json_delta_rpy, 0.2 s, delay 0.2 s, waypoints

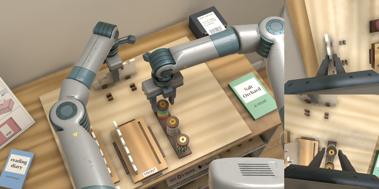R 548 -71 108, 0 0 -100, -1 -100 0, 56. L 767 28 61, 0 0 -100, -100 1 0, 22. Base. Camera -10 209 1279, 47 -17 -87, -42 -90 -5

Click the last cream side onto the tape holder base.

{"right": {"position": {"x": 0.0, "y": 0.0, "z": 4.0}, "rotation": {"roll": 0.3, "pitch": 0.0, "yaw": 0.3}}, "left": {"position": {"x": 0.0, "y": 0.0, "z": 4.0}, "rotation": {"roll": 0.0, "pitch": 0.2, "yaw": 0.5}, "grip": 0.00}, "base": {"forward": 0.0, "left": -0.2, "turn_left": 0.0}}
